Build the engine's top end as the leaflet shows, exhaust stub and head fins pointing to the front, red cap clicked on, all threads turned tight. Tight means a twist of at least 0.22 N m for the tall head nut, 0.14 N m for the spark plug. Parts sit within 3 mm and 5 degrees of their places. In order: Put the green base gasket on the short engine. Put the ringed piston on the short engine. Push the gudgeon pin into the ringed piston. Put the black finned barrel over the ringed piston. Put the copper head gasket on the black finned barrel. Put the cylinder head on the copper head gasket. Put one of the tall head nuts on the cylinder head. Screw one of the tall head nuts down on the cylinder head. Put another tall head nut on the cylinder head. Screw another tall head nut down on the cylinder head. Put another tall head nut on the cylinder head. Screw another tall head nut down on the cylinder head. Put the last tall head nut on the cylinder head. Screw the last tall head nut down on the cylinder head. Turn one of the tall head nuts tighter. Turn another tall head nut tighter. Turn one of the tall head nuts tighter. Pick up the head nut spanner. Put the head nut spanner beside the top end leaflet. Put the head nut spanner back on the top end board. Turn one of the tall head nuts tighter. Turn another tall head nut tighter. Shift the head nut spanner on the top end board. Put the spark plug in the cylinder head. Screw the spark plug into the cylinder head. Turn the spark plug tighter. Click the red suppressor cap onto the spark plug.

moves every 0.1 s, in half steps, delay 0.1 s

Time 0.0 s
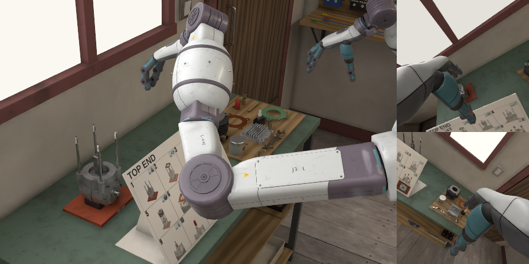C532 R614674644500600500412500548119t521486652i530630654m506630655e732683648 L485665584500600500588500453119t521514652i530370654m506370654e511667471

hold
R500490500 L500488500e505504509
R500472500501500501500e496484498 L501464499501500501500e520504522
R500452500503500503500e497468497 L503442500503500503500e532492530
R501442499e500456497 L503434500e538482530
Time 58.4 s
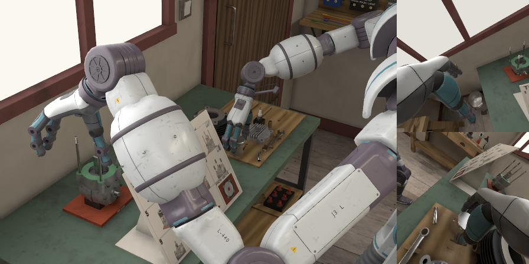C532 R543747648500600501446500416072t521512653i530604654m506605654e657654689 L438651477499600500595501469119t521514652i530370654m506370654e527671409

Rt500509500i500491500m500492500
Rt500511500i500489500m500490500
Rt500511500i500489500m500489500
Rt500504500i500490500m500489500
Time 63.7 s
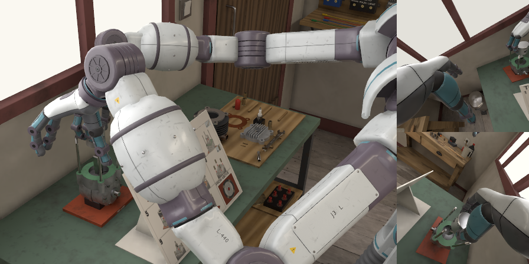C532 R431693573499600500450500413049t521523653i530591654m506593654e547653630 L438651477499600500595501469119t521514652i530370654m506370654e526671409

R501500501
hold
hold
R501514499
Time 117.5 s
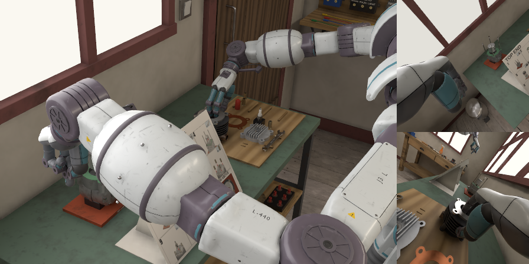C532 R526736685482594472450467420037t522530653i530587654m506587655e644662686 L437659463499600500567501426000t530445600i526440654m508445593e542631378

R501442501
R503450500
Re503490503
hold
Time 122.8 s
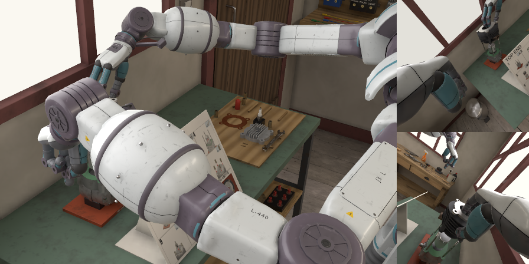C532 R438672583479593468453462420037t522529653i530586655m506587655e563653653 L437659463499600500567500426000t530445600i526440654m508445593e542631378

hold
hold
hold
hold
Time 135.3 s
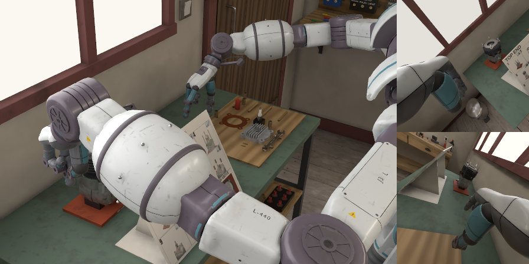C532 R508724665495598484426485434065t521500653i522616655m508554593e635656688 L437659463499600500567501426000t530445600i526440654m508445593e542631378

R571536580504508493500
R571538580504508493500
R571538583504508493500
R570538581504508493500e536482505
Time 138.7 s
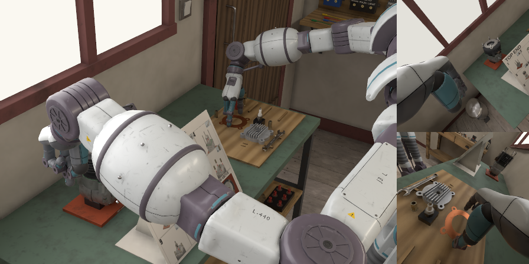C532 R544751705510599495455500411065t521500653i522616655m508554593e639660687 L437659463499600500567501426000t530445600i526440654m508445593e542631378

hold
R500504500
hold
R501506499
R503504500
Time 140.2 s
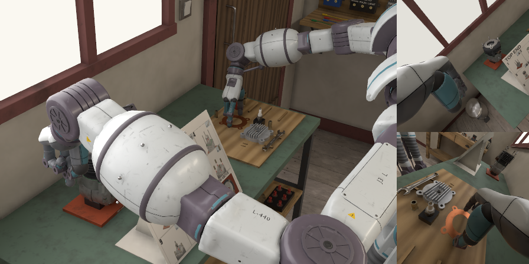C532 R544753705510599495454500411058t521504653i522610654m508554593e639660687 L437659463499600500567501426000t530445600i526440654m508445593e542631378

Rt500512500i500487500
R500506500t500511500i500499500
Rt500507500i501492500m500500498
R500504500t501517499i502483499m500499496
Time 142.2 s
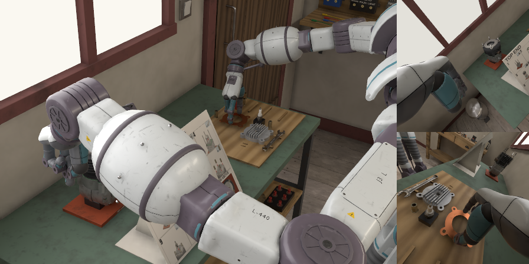C532 R544749705510599495455500411049t521510653i522603655m508556579e640659687 L437659463499600500567501426000t530445600i526440654m508445593e542631378

R498476496
hold
hold
hold
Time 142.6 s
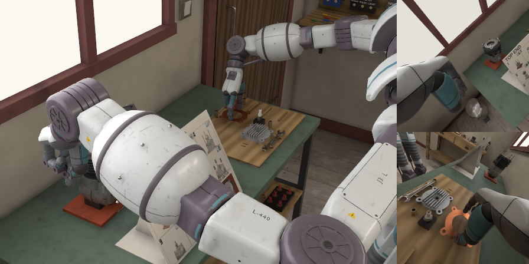C532 R544745704510599495455500411049t521510653i522603655m508556579e641657688 L437659463499600500567501426000t530445600i526440654m508445593e542631378

hold
R500492500
R499482499
R499466499
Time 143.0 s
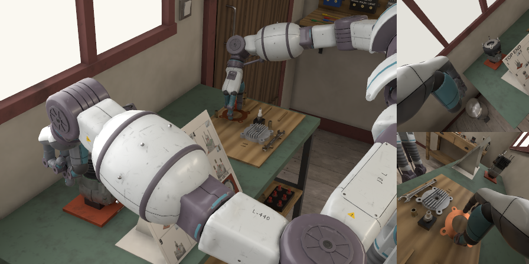C532 R543744704510599495454500411049t521510653i522603655m508556579e641657688 L437659463499600500567500426000t530445600i526440654m508445593e542632378

R495458493
R482456478
R465460461
R452464446499500499500e480494501
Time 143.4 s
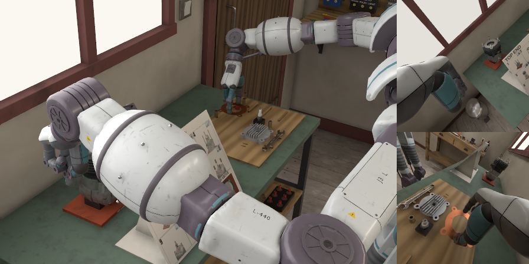C532 R541736701510599495454500411049t521510653i522603655m508556579e642654689 L437659463499600500567501426000t530445600i526440654m508445593e542631378

R444466436e473496500
R440466432
R440466432
R441466431499502501500
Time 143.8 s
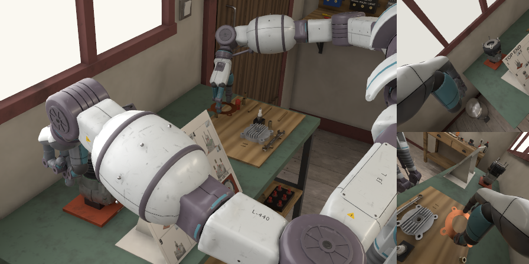C532 R531729689510599495455500411049t521510653i522603655m508556579e637654689 L437659463499600500567500426000t530445600i526440654m508445593e542632378

R441466431
R441468431
R440468432e456500492
R440466432500502500500
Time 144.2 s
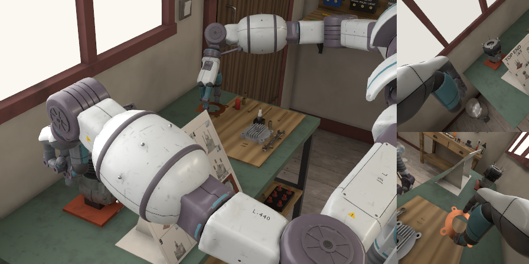C532 R517722673510599494454500411049t521510653i522603655m508556579e630656687 L437659463499600500567500426000t530445600i526440654m508445593e542632378

R440466432
R443468432
R441466431
R440466432e444500485
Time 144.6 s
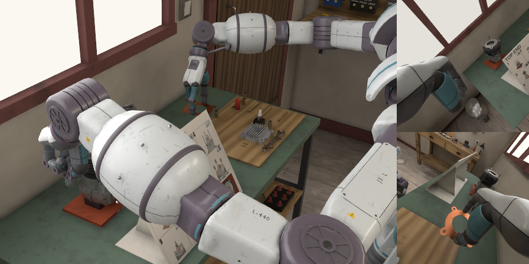C532 R505715659510599494453500412049t521510653i522603655m508556579e619656685 L437659463499600500567500426000t530445600i526440654m508445593e542632378

R440468432e442498483
R440466432500502500500e442498480
R441466431e442498478
R441468431e441498476
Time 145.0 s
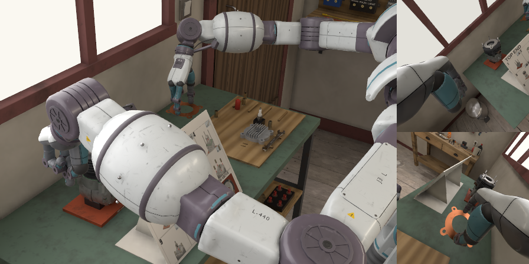C532 R492708644511599494452500412049t521510653i522603655m508556579e607656681 L437659463499600500567500426000t530445600i526440654m508445593e542632378

R441468431e439496475
R443468432
R440464432499502501500
R440466432
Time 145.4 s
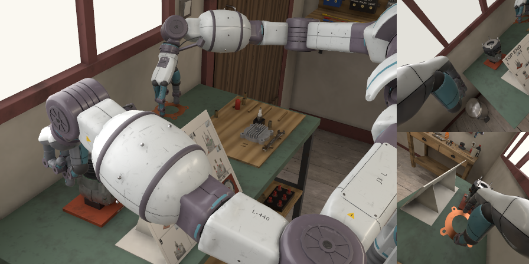C532 R480701630511599494452500412049t521510653i522603655m508556579e594655676 L437659463499600500567500426000t530445600i526440654m508445593e542632378

R443468432
R443468432e437484462
R441468431e436480461
R440466432500502500500
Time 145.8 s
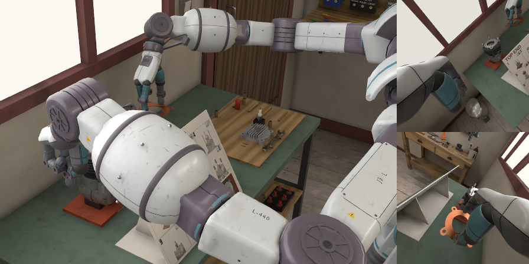C532 R467694616511599493452499412049t521510653i522603655m508556579e580654668 L437659463499600500567500426000t530445600i526440654m508445593e542632378

R441468431
R440466432
R440466432
R443468432501502501500e440474447
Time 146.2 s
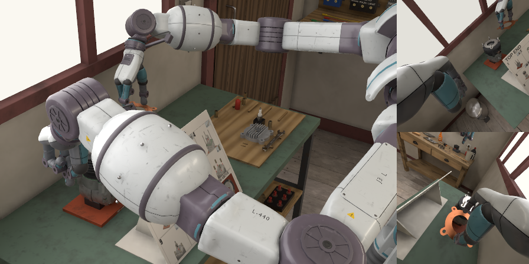C532 R455687601511599493451500413049t521510653i522603655m508556579e566650657 L437659463499600500567500426000t530445600i526440654m508445593e542632378

R441466431e442470445
R441466431e443470438
R441468431e443474432
R440468432e445470429
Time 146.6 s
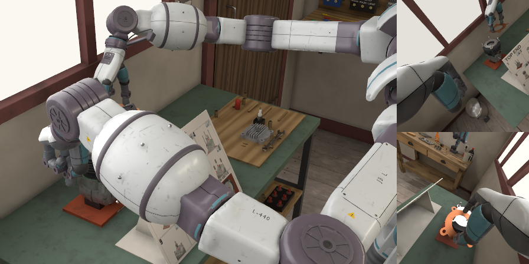C532 R442681587511599493450500413049t521510653i522603655m508556579e554645645 L437659463499600500567500426000t530445600i526440654m508445593e542632378

R444478434
R456508447501502501500
R470540465
R485554484
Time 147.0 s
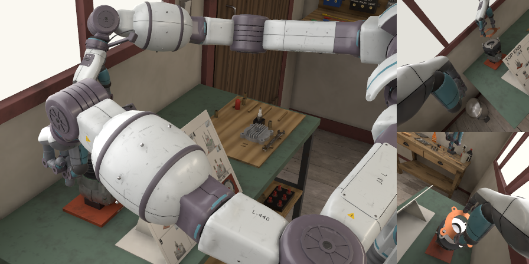C532 R432679574512599494450500414049t521510653i522603655m508556579e543640630 L437659462499600500567500426000t530445600i526440654m508445593e542631378

R494546495
R499532501
R501522501499500501500
R500510500
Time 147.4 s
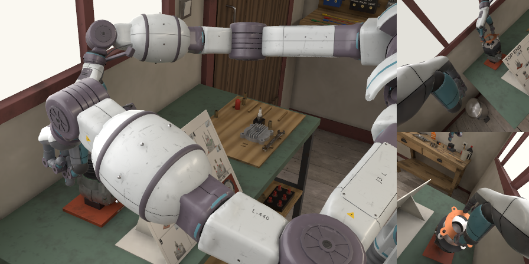C532 R430688573511599494449500414049t521510653i522603655m508556579e542644626 L437659463499600500567500426000t530445600i526440654m508445593e542632378

R500504500
hold
hold
hold
hold
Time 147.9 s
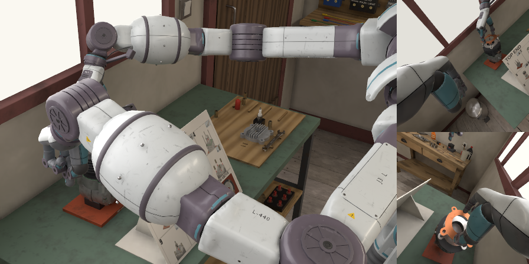C532 R430689573511599493450499414049t521510653i522603655m508556579e542645626 L437659463499600500567500426000t530445600i526440654m508445593e542632378

R500502500
R500506500503502500500
R500508500
R500508500
R500508500
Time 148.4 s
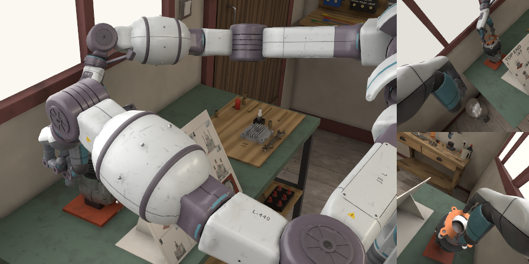C532 R430690573511599494449501414049t521510653i522603655m508556579e542646626 L437659463499600500567500426000t530445600i526440654m508445593e542632378

R500508500
R500508500
R500508500
R500510500
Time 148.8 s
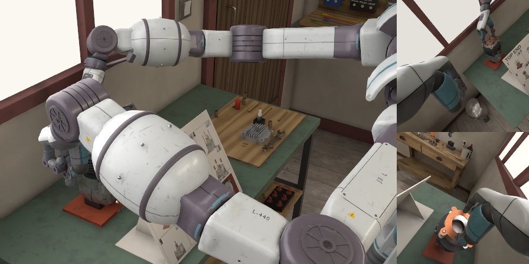C532 R430692573511599494449500414049t521510653i522603655m508556579e542647626 L437659463499600500567500426000t530445600i526440654m508445593e542632378

R500510500
R500508500
hold
hold
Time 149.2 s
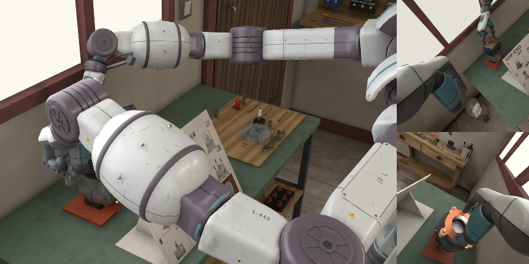C532 R430694573511599494449500414049t521510653i522603655m508556579e543648626 L437659463499600500567500426000t530445600i526440654m508445593e542632378

hold
R500502500
R500506500e500496503
R500510500
R500512500
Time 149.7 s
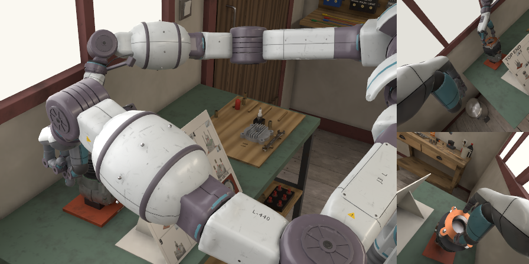C532 R430695573511599494449501414049t521510653i522603655m508556579e543647626 L437659463499600500567500426000t530445600i526440654m508445593e542632378

R500514500
R500516500
R500512500499500501500
R501508499
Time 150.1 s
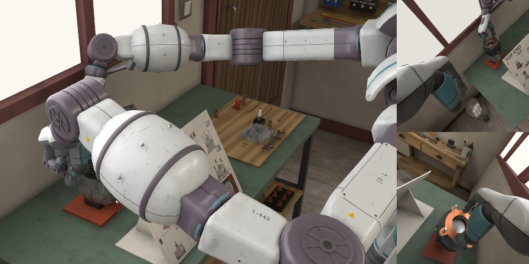C532 R430698573511599494449500414049t521510653i522603655m508556579e543649625 L437659463499600500567500426000t530445600i526440654m508445593e542632378

hold
R500500500
hold
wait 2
R500502500
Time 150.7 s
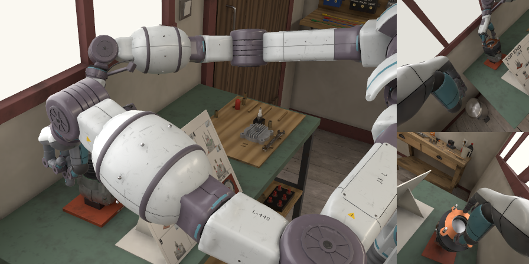C532 R430698573510599494449500414049t521510653i522603655m508556579e543649626 L437659463499600500567500426000t530445600i526440654m508445593e542632378

R500506500
R500508500
R500506500
R500504500
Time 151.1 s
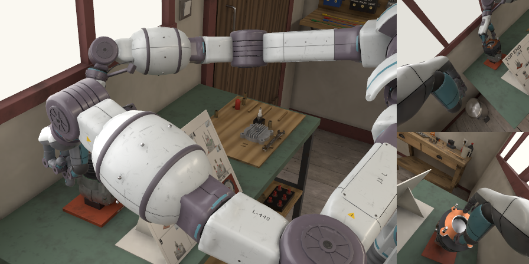C532 R430699573510599494449500414048t521511653i522602655m508556579e543650625 L437659463499600500567500426000t530445600i526440654m508445593e542632378

hold
R500500500
hold
hold
hold
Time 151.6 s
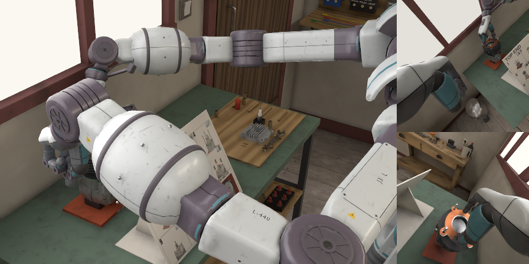C532 R430699573510599494449500414048t521511653i522602655m508556579e543650625 L437659463499600500567500426000t530445600i526439654m508445593e542632378

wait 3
Rt502517499i501485499m500499503
Rt501504500i500498500m500500507
Rt500495500i499508500m500497511
Rt500493500i499509500m500499510
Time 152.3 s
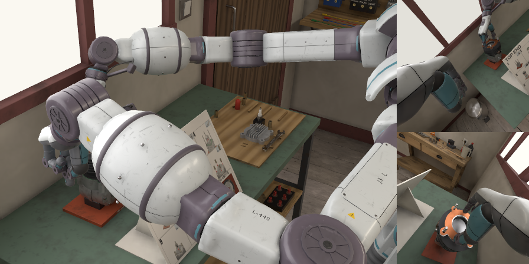C532 R430699573510599494449500414048t521511653i522603655m508555582e543650625 L437659463499600500567500426000t530445600i526439654m508445593e542632378

Rt501492500i499510500m500500507
Rt501496500
Rt500499500i500501500
Ri500499500
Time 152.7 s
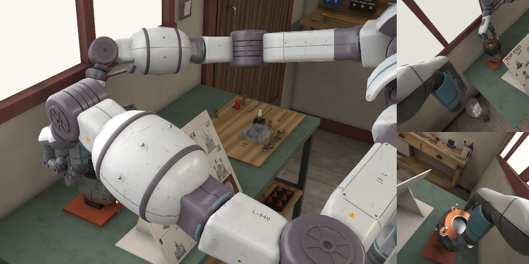C532 R430699573510599494449500414060t522504653i521613655m508555592e543650625 L437659463499600500567500426000t530445600i526440654m508445593e542632378

Rt500501500i500498500
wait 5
Rt500501500
Rt500508500i501493500m500500498
R500494500t500515500i501486500m500499496
R500484500t500517500i501484500
R500468500t500495500i500505500m500500502
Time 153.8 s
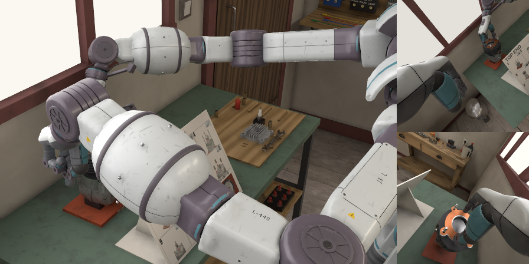C532 R430699573510599494449500414044t521513654i522602655m509554590e543650625 L437659463499600500567500426000t530445600i526439654m508445593e542632378

R500456500t500488500i499512500
R500452500
R501456499
R500472500
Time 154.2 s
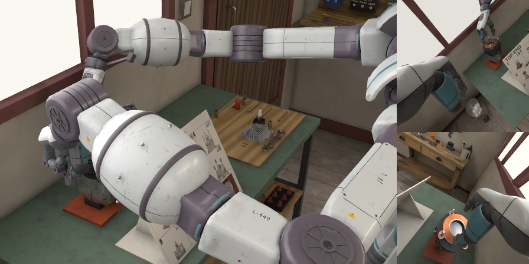C532 R430691573510599494449500414055t521507654i521610655m508555592e543646626 L437659463499600500567501426000t530445600i526439654m508445593e542632378

hold
hold
hold
hold
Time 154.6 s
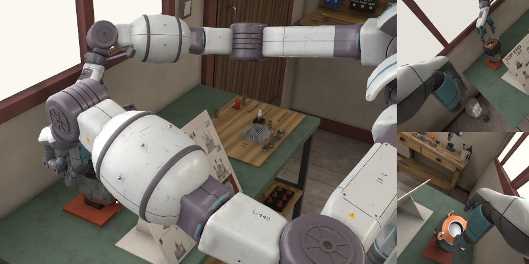C532 R430687573510599494449500414058t521505653i521611655m508555593e542645627 L437659463499600500567500426000t530445600i526439654m508445593e542632378

hold
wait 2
R500500500t500498500i501503500m500500505
Rt500493500i504509500m499503524
Rt500486499i506511500m498528550
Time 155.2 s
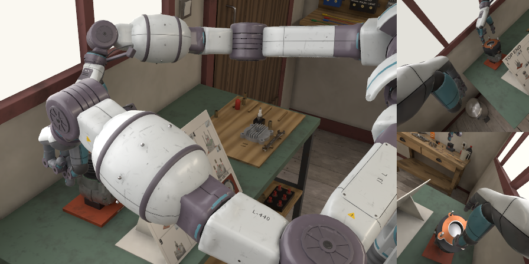C532 R430687573510599494449500414059t521504654i522612655m508554596e542645627 L437659463499600500567500426000t530445600i526439654m508445593e542632378

Rt500487499i507512499m497566554
Rt500489499m499564537
Rt500494499i503507499m500544512
Ri501505499m500520500
